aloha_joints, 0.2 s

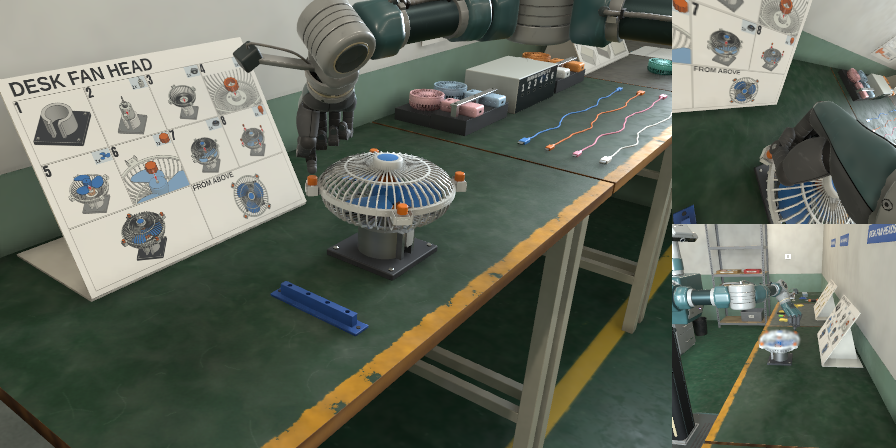R joints 91 1 -94 76 59 -104 115, 590 94 143, 0 0 -100, 73 -68 0, 0, tips 31 54 83, 19 39 121, 6 44 74, -10 40 66, -22 39 60. Torso joints 631. Base. Camera -6 750 478, 58 -69 -43, -76 -65 2
[1.594, 0.011, -1.638, 1.328, 1.032, -1.811, 2.014, 0.00, 0.031, 0.054, 0.083, 0.019, 0.039, 0.121, 0.006, 0.044, 0.074, -0.010, 0.040, 0.066, -0.022, 0.039, 0.060, 0.631, 0.000, 0.000, 0.000]

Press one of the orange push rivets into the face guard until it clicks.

[1.589, 0.006, -1.641, 1.321, 1.027, -1.807, 2.015, 0.00, 0.022, 0.045, 0.082, 0.017, 0.048, 0.125, 0.006, 0.044, 0.074, -0.010, 0.040, 0.066, -0.022, 0.039, 0.060, 0.631, 0.000, 0.000, -0.001]
